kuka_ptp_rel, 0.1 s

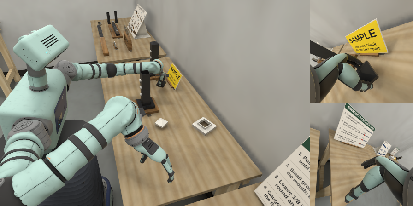R joints 114 98 -78 113 -140 115 -140, 492 -383 333, 0 0 -100, 77 -64 0, 81, tips 13 -10 103, 18 89 104, 3 90 105. L joints 57 53 -26 66 60 -109 110, 635 483 70, 0 0 -100, -40 -92 0, 50, tips 13 -8 105, 19 -70 105, 4 -71 105. Torso joints 188. Base. Camera 445 -734 850, 9 78 -61, 99 -11 1

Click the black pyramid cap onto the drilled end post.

R: PTP_REL {A1 -0.07, A2 -0.05, A3 -0.03, A4 -0.03, A5 0.00, A6 -0.08, A7 0.06}
L: PTP_REL {A1 -0.09, A2 1.78, A3 1.30, A4 3.74, A5 2.91, A6 -2.25, A7 -1.42}
L: GRIP(35.1)
